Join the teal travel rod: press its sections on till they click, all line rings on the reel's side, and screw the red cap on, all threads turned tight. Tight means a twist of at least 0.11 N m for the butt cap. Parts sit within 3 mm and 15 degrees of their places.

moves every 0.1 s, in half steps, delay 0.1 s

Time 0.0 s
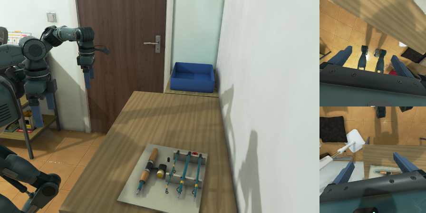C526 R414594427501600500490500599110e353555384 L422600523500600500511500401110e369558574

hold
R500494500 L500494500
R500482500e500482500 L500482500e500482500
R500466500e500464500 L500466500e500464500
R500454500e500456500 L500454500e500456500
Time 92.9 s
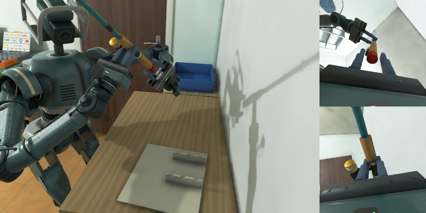C526 R483538439548434557582512445021e394614393 L494559465461445426558423527030e504577579

hold
hold
hold
L499500502498498496494
L500500500489486481500
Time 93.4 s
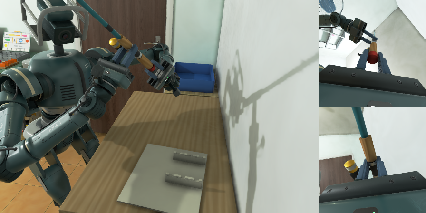C526 R483538439548434557582512445021e394614393 L494559465461445426555422530027e504577579

L500500500480472461500
R500498500503500500500 L499500502470458441500
L499500502463450427500e502512501
R500498500502500501500 L497500500461446423500
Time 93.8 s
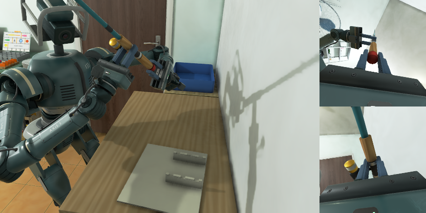C526 R483539439548434557582512444021e394614393 L494559466462444426512418556027e505580579

R500496500 L498502499461446423500
L498502499461444421500e502516501
L500502500461444421500
L497502500462444422500
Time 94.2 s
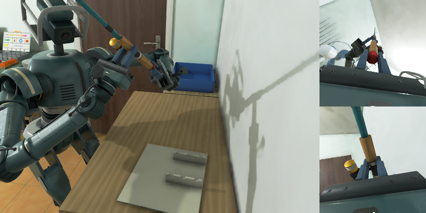C526 R483539439549434557582512444021e393613393 L494559466462444427437457565027e505585580

L500502500462444422500
L500502500461444421500e500518503
L498502499460444422500
L498502499460446422500
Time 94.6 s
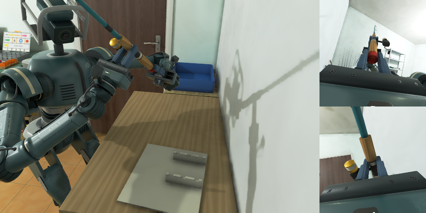C526 R483539439549434557581511443021e393614393 L494559465462444426407520532027e505590580

L498504499461446421500e500520500
L500502500462446422500
L497502500462444422500
L500502500461444421500
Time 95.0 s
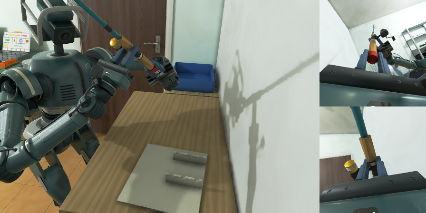C526 R483539439549434557581511443021e394614394 L494559466463444426426566488027e505596580

L500504500462444419500e498520499
L501504498462444419500
L501504498464444420500
L501504498462444422500
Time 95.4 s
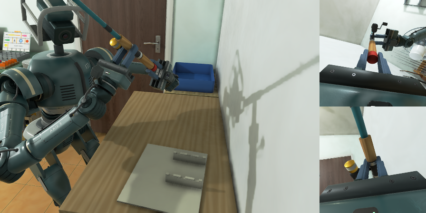C526 R483539439549433556581512443021e394615394 L494559466462443427487581444027e504603579

L501504498464444423500e497520498
L503502500464442423500
L503502500462440422500
L503502500462442422500
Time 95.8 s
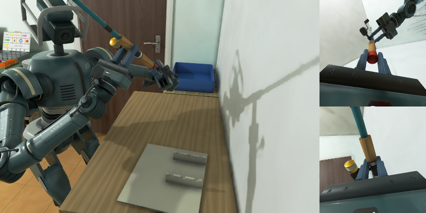C526 R483538439548432556582512444021e395615394 L493559466461444427555550433027e503609577

L503502500462442422500
L503500500463442425500e493526492
L503500500461444423500
L502500501462444422500
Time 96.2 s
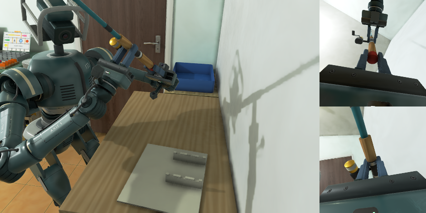C526 R483538439548433556582512444021e395615394 L494559465462444426591488461027e501616575

L502500501463446425500
R500500500 L499500502467454436500
L499502502474466449500
L499502502488482470500
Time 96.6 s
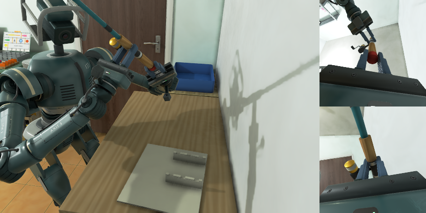C526 R483539439548433556582512444021e395615394 L494559465463444426580440505027e499623572

L499500502497496488500
hold
hold
L499502502501502498516
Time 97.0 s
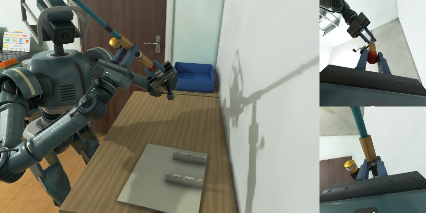C526 R483538439548433556582512444021e395615394 L494559465462444426579439506027e499624571

hold
L499500502
Le505488504
hold
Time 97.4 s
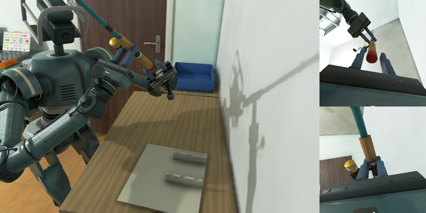C526 R483538439548434557582512445021e394614393 L494559465462444426578438506043e499623572

hold
L500500500505508509500
L498500499515522530500
L498500499524538550500
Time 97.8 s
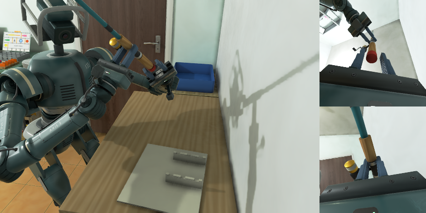C526 R483539439548434557582512445021e394614393 L494560465461445426584446496043e500621572

L497498500535550566500
L499500502540556575500
L499500502540556578500e510462516
L500500500539556577500
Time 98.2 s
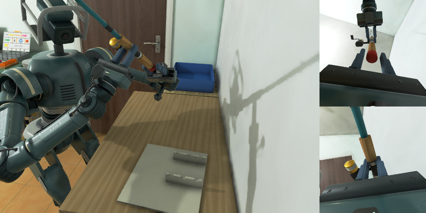C526 R483539439548433557582512445021e394614393 L494559465461444426588502452043e502615576

L500500500540558575500
L500500500540556575500
L500498500540556578500
L497500500540558578500e507462511
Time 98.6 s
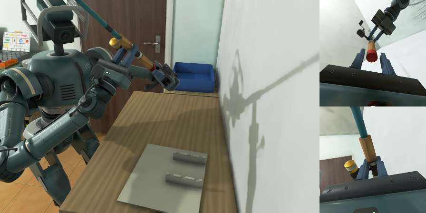C526 R483539439548433557582512445021e394614394 L494559465461444426533566433043e504607578

L497500500539558577500
L500500500542556576500
L500500500542556576500
L499500502539558577500
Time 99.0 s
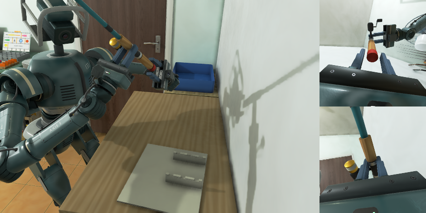C526 R483539439548433557582512445021e394614393 L494559465461445426471583453043e505600579

L500500500540558578500e503464502
L500500500542558576500
L499498502540558578500
L500500500540556578500
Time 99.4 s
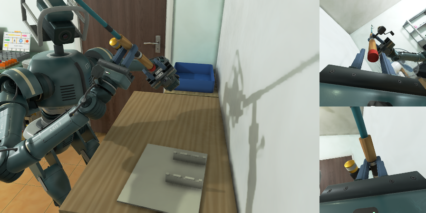C526 R483539439548433557582512445021e394614393 L494559465461444427413550508043e505593580

L500500500542556576500
Re502500501 L500500500540556575500e500470500
L500500500540558578500
L497500500540558578500
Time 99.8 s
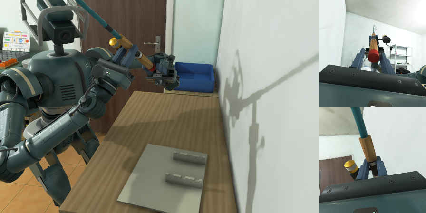C526 R483539439548433557582512445021e394614394 L494559465461445426413496549043e505588580

L497500500540558578500
L499498502540558578500e499474494
L500500500542556576500
L500500500537552570500
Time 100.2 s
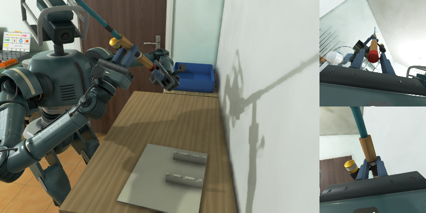C526 R483539439548433557582512445021e394614394 L494559465461445426460438568043e505583580

L500500500531542558500
L500500500520528539500
L500500500509514517500
hold
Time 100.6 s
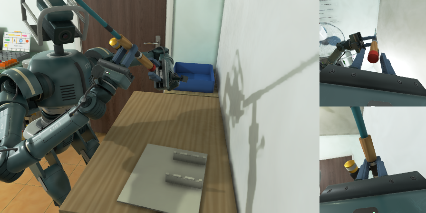C526 R483539439548433557582512445021e394614394 L494559465461445426497421561043e505581579

hold
L497500500500498500480
hold
hold
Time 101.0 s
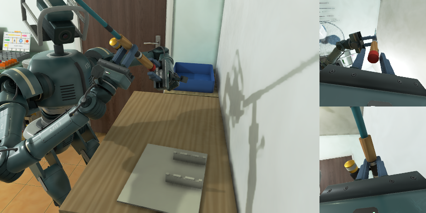C526 R483539439548433557582512445021e394614394 L494559465461445426497421561031e505581579

hold
hold
hold
L500500500494492488493
L500500500484478469504e501502496
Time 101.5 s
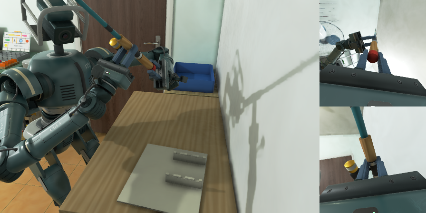C526 R483539439548434557582512444021e394614394 L494559465461444426493422563027e505581579

L500502500473462448500
L500502500465450429500
L500500500461444421500
L500500500458440418500e500516503
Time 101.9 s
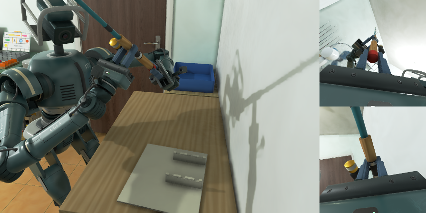C526 R483539439549434557582512444021e394614394 L494559465462444426432464563027e505585580

L499502502458440418500
L499500502459440417500
L499500502457442415500
L499502502457442415500
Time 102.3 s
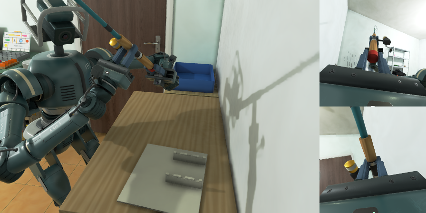C526 R483539439549434557582512444021e394615394 L494559465462444426408530525027e505590580

L498502499458442418500e500524497
L497502500459442417500
L499502502459442417500
L499502502457442415500e499524494
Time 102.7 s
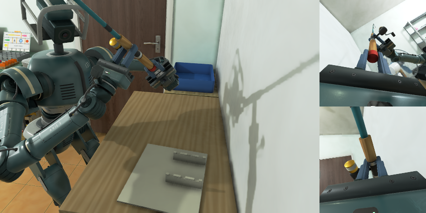C526 R483539439548433556582512444021e394615394 L494559465463444426437574476027e505597580

L500502500459442417500
L498502499460440415500
L500502500460440415500
L500502500462440416500e497522498
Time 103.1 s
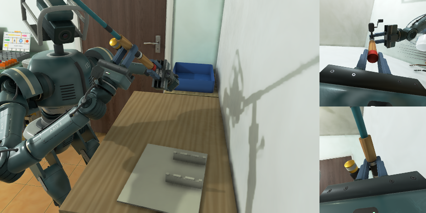C526 R483539439548433556582512444021e394615394 L494559465461443427508577436027e504604578

L500502500460440418500
L500502500460438418500
L501502498460438418500e493530492
L501502498460440418500
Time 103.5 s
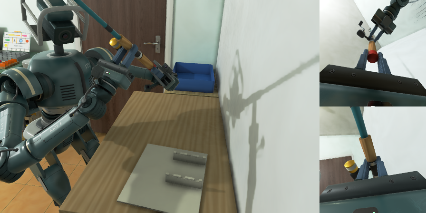C526 R483539439548433556582512444021e394615394 L494559465462444426574529439027e503611577

L500502500459440419500
L502502501458440418500e491532488
L500500500459442417500
L499500502459442417500
